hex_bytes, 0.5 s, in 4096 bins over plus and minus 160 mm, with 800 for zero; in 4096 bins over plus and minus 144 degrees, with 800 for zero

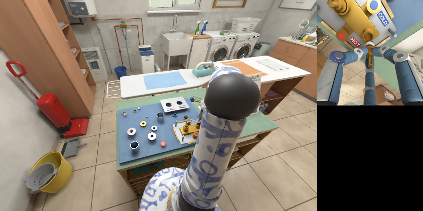R 270 540 472, 3 100 6, 81 -5 58, 11, tips 0 -13 146, 11 6 145, -12 6 146. Base. Camera 686, 0 68 73, 100 0 0

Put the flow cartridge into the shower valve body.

85A7C58B18107F2800FFF800800800800800800800800800800800800
